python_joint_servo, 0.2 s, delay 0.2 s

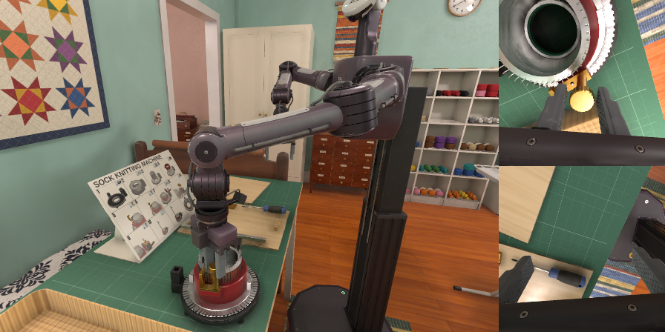R joints 111 49 -125 135 -67 -4 -109, 324 -180 217, 0 0 -100, -98 -17 0, 110. L joints 76 58 -89 54 -77 1 132, 518 515 158, 0 0 -100, -72 69 0, 33. Torso joints 905. Base. Camera 422 987 560, 4 -95 -32, -100 -4 0
right.servo_j([1.930, 0.859, -2.178, 2.356, -1.168, -0.063, -1.904])
right.gripper.move(0.110)
left.servo_j([1.332, 1.020, -1.561, 0.937, -1.338, 0.017, 2.297])
left.gripper.move(0.033)
torso.move(0.905)
base.move(0.000, 0.000, 0.000)

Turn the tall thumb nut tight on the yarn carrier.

left.servo_j([1.332, 1.020, -1.562, 0.937, -1.339, 0.018, 2.295])
left.gripper.move(0.000)
